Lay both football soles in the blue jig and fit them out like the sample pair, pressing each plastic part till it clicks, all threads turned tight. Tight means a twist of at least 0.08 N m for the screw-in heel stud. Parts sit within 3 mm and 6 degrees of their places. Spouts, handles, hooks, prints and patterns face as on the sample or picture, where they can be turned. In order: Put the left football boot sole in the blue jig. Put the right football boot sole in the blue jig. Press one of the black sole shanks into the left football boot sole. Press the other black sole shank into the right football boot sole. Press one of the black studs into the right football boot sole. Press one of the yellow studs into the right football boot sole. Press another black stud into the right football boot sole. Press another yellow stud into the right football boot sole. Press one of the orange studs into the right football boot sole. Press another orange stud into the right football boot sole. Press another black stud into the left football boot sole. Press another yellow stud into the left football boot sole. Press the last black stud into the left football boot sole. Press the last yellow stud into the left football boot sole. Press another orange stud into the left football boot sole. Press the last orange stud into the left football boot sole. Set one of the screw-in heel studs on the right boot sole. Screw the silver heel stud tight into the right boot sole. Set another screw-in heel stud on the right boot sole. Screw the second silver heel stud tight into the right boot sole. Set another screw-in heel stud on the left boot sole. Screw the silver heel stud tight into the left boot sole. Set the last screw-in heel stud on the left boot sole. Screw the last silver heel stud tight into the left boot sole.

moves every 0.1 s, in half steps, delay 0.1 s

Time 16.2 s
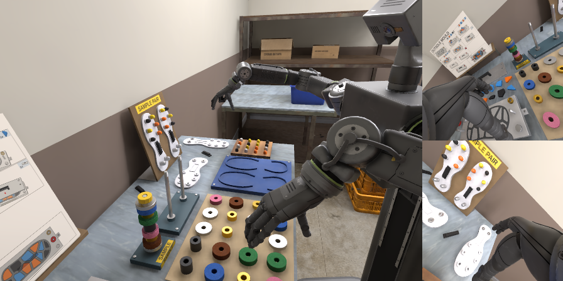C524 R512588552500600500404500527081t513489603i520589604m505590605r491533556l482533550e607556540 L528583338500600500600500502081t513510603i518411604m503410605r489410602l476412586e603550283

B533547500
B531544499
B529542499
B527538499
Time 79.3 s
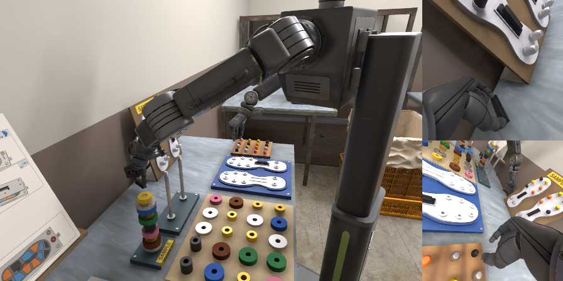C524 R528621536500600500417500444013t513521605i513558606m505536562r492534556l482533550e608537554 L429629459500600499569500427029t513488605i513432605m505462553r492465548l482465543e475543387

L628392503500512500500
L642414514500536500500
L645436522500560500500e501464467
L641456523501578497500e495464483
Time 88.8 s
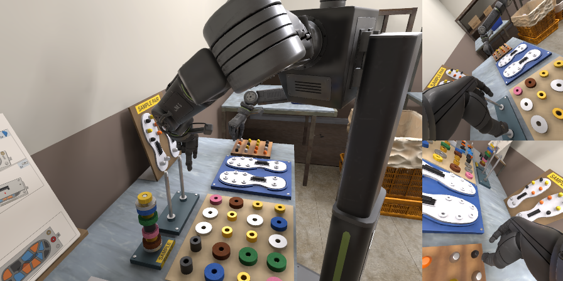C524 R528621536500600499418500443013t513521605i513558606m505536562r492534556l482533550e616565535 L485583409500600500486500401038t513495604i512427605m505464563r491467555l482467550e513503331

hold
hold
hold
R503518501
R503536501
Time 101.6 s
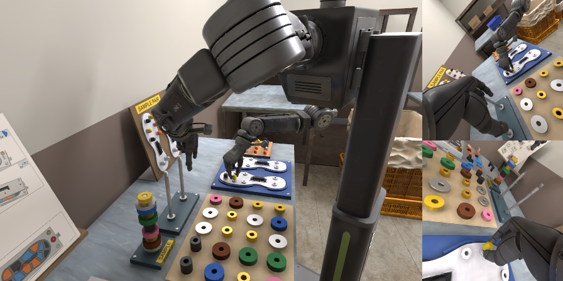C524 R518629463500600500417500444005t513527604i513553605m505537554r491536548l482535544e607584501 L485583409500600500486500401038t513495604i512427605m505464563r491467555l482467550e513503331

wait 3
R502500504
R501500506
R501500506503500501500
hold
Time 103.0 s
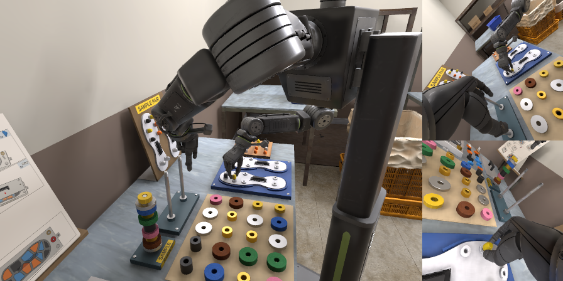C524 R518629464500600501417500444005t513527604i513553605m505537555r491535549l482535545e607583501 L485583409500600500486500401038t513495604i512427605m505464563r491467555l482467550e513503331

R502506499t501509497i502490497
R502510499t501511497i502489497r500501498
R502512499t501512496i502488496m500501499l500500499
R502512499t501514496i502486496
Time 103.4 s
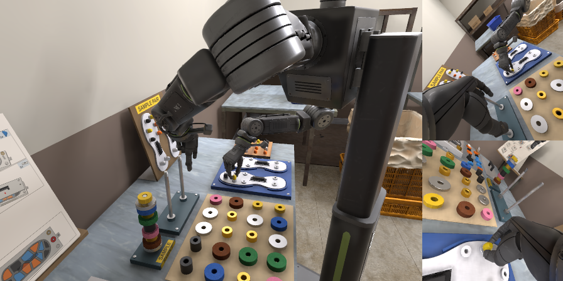C524 R518630464500600500417500444005t513527604i513552605m505537554r491536548l482535544e607583501 L485583409500600500486500401038t513495604i512427605m505464563r491467555l482467550e513503331

R503514501t501515495i502485495
R503516501
R503520501t502519493i503483493
R503524501t503522492i504480491
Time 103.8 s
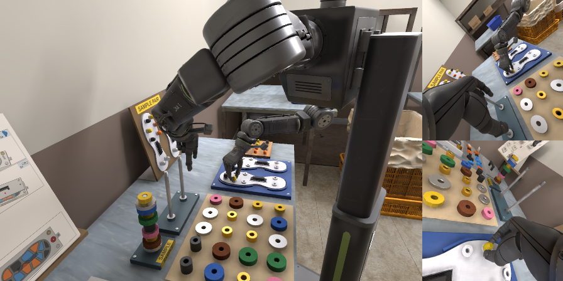C524 R518631464499600500417499444005t512527604i513551605m505538553r491536547l481535543e607583501 L485583409500600500486500401038t513495604i512427605m505464563r491467555l482467550e513503331

R503528501t504525489i505477489
R503530501t504528487i505475487
Rt505531485i506473486
Rt505533484i506472485
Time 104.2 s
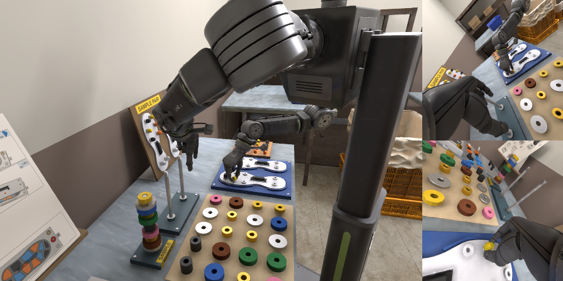C524 R518632464499600500417499444004t512527604i513549604m505538553r491536547l481535543e607583501 L485583408500600500486500401038t513495604i512427605m505464563r491467555l482467550e513503331

hold
R505526502
hold
hold
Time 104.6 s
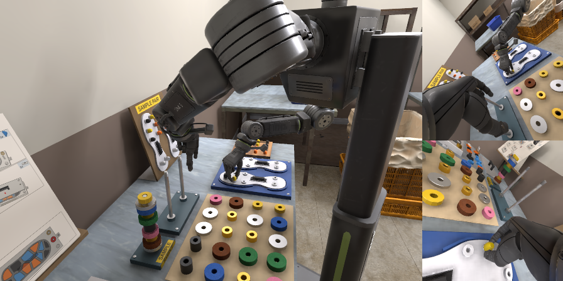C524 R518633463499600500417499444004t511527604i513549604m505538553r491536547l481535543e607584500 L485583408500600500486500401038t513495604i512427605m505464563r491467555l482467550e513503331

R505514502t503518494i503485494
R505504502t501500500i500499500
R505502502t500499500i500501500
R504500500t500498500i499501500
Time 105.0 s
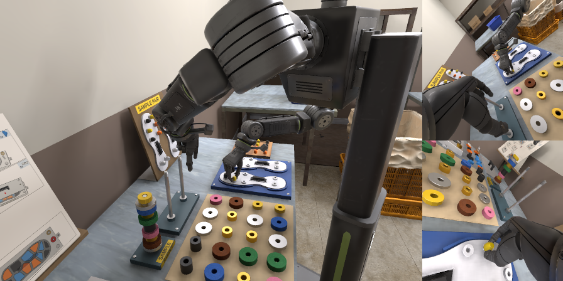C524 R518632464499600500417499444005t511527604i514550604m505538553r491536547l481535543e607584501 L485583408500600500486500401038t513495604i512427605m505464563r491467555l482467550e513503331

R504494500t500498500i500501500
R504488500t500498500i500502500
R503480501t500497500i500503500e502500495
R502472504
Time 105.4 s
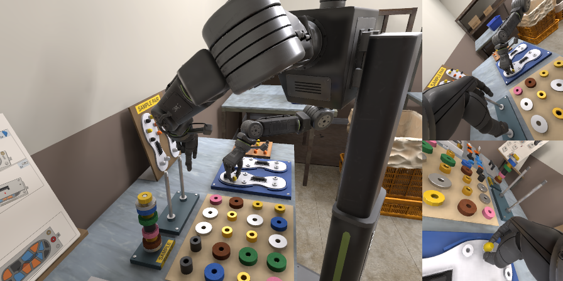C524 R518632464500600500417500444008t511524604i513552604m505538553r491536547l481535543e607584501 L484583409500600500486500401038t513495604i512427605m505464563r491467555l482467550e513503331

R507464516t501497500m500500501r500499501l500500501
R512460536i499501500m500499504r500500503l501498502
R522464571t501499500i499502501m500500505r500499504l501499504
R532472604t501500500m500499503l500499503
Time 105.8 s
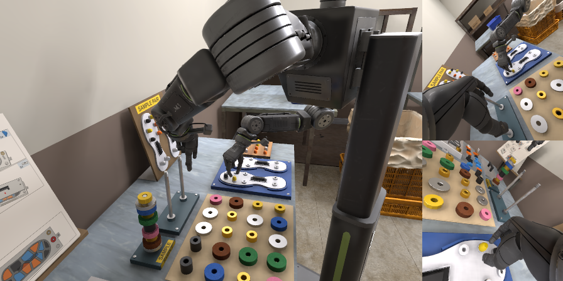C524 R519627466500600500417500444013t511521604i513555604m505538554r491535548l482534544e608583502 L485583408500600500486500401038t513495604i512427605m505464563r491467555l482467550e513503331

R541482633i500502500m500498504r500498503l500500502
R545490646i500501500m500499504r500499504l500500501
R549494656m500499503r500499504l501500501
R548496658m500500502r500500502l500500501
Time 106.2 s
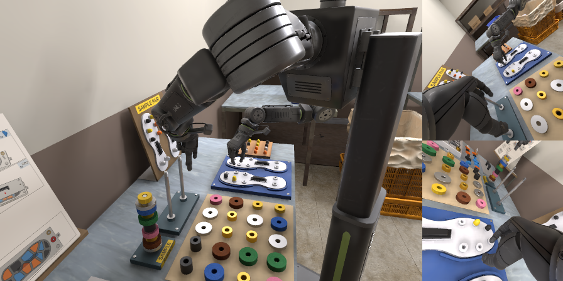C524 R524623484500600500418500443013t512521604i513557605m505536560r491534553l482533547e615579514 L485583409500600500486500401038t513495604i512427605m505464563r491467555l482467550e513503331

R548496660r500500501l500500501
R548496660m500501501l500500501
R548496660m500501501l501500501e538450556
R548496660l501500501
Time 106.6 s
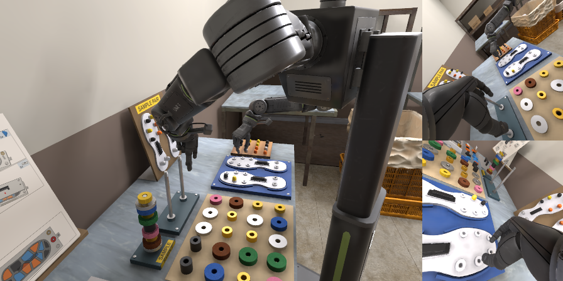C524 R530623506500600500418499443014t512521604i513558605m505536561r492534555l482533548e623570527 L485583409500600500486500401038t513495604i512427605m505464563r491467555l482467550e513503331

R548498660l500500501
R549502656l500500501
R545512642
R539524623
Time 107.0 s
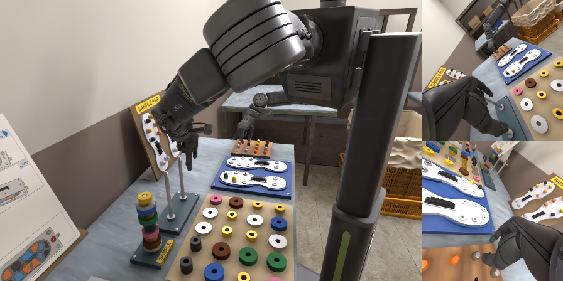C524 R539623535500600499418499443014t512521604i513558605m506537562r492534555l482533549e627563534 L485583409500600500486500401038t513495604i512427605m505464563r491467555l482467550e513503331

R530538587
R519544557
R512540527
R506528513
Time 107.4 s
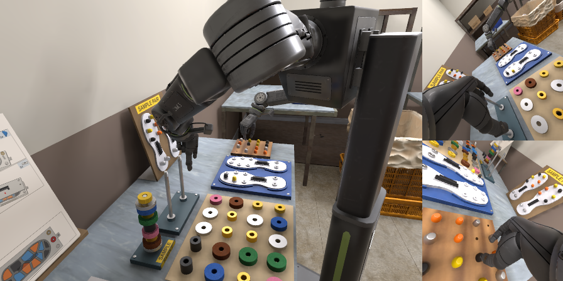C524 R544628552499600499417499444014t512521604i513558605m506537562r492534555l482533550e625562536 L485583409500600500486500401038t513495604i512427605m505464563r491467555l482467550e513503331

R503516503
hold
hold
hold
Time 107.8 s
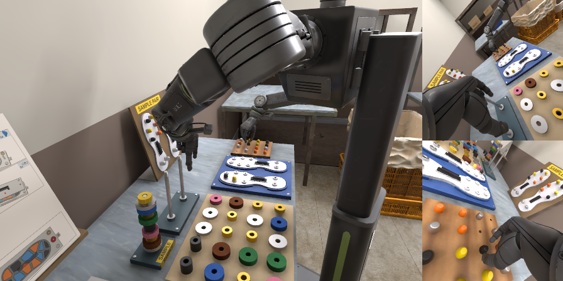C524 R544632553499600500417499444014t512521604i513558605m505537562r492534555l482533550e623563536 L485583409500600500486500401038t513495604i512427605m505464563r491467555l482467550e513503331

hold
R499508498
R499516498t500502500i500498500
R499520498t501503500i501497500
R501522497t501508498i501492498m500500498r500500498l500500499
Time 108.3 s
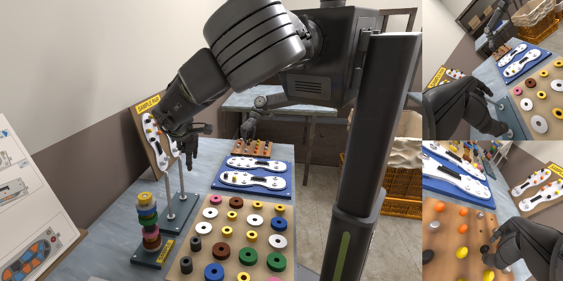C524 R544632553500600500417499444014t512521604i513558605m505537562r492534555l482533550e622564535 L485583409500600500486500401038t513495604i512427605m505464563r491467555l482467550e513503331

R501516497t500503500i500496500m500500501r500500501l500500501
R502512499502500499500t500502501i500497501m500500501r500500501l500500501
Rt500499500i500501500r500500501
Rt501505498i501496498m500500499r500500498l501500499
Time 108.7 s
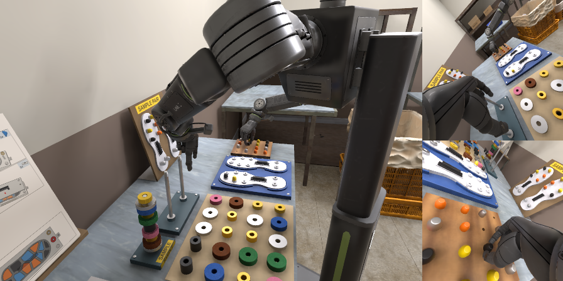C524 R544636553500600500417499444007t513525604i513553605m506536562r492534556l482533550e621565534 L485583409500600500486500401038t513495604i512427605m505464563r491467555l482467550e513503331

Rt501510496i501491496m500500497l501500498
R503502501t501510497i502490497r500500497
R503496501t500510497i501490497m500500497l501500498
R504486498m500500497r500500498l501500498
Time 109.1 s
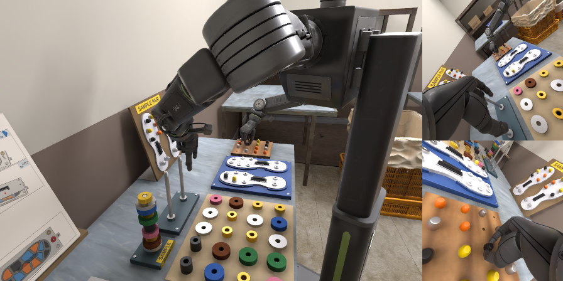C524 R544636553500600500417500444005t513526603i513552604m506537561r492534554l482533549e621565534 L485583409500600500486500401038t513495604i512427605m505464563r491467555l482467550e513503331

R501466493r500500498
R498446481t502510497m500500497r500500498l500500498
R492436447
R485438411m500500497r500500498l500500498
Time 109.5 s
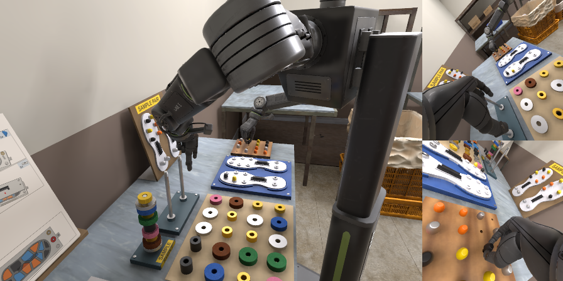C524 R544632552500600501417500444005t512527603i513551604m506537557r492533551l483533546e623563535 L485583409500600500486500401038t513495604i512427605m505464563r491467555l482467550e513503331

R479454374
R474470352t501510497m500500498r500501498l500500498
R472484337
R471490334
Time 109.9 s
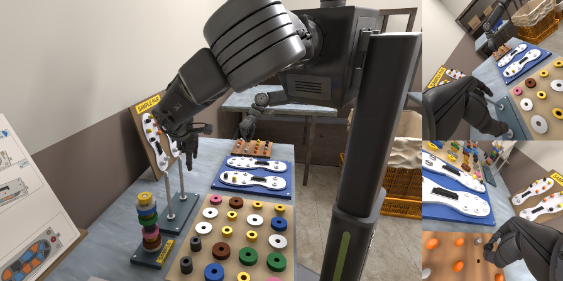C524 R541624535501600501417501444005t513527603i513551604m506537554r492533549l482533544e628563534 L485583409500600500486500401038t513495604i512427605m505464563r491467555l482467550e513503331

R472494331m500501499r500501499l500501499
R472494331
R472494331
R473494333
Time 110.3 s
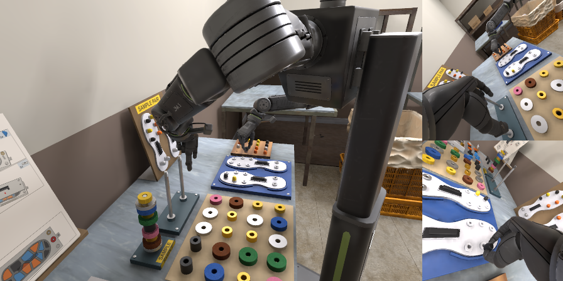C524 R536623509501600501418501443005t513527603i513551604m506538553r492535548l482534543e627569527 L485583409500600500486500401038t513495604i512427605m505464563r491467555l482467550e513503331

R471496334r499501499l500501500
R471498336
R474502347
R477510364
